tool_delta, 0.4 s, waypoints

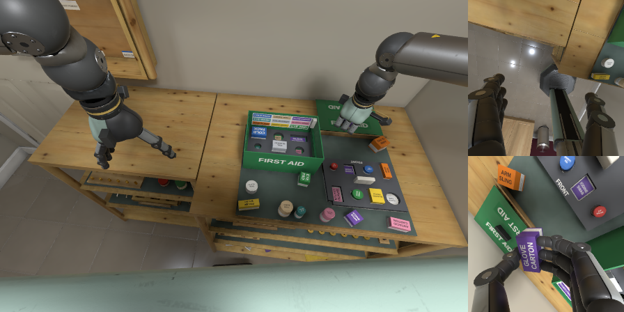R 395 550 493, 18 96 22, -62 29 -73, 25, tips 0 -47 146, 23 -4 136, 0 -4 137, -23 -4 137. L -226 407 273, 0 100 0, 100 0 5, 126, tips 0 76 145, 23 -74 147, 0 -74 147, -23 -74 147. Base. Camera 1549, 0 83 55, 100 0 0

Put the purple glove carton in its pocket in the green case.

R414561467499485448485t500510500i500496497m500497498r500496498 L501499501500500500500 B500500500
